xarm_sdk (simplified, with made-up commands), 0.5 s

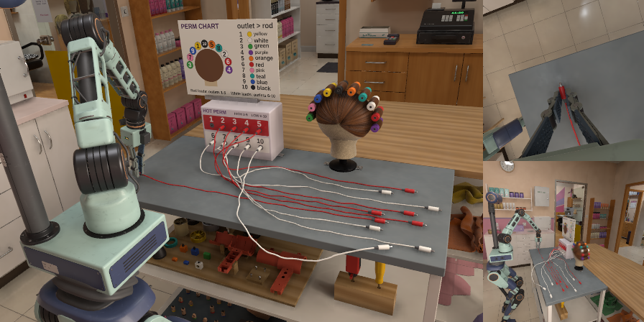R 444 292 39, 0 18 -98, 100 -4 -1, 12. Base. Camera -585 -711 702, 79 43 -43, 45 -89 -8
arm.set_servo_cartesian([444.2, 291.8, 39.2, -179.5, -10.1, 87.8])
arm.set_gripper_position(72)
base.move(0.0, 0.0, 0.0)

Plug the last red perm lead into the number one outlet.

arm.set_servo_cartesian([473.5, 265.9, 79.0, -180.0, -10.0, 67.8])
arm.set_gripper_position(0)
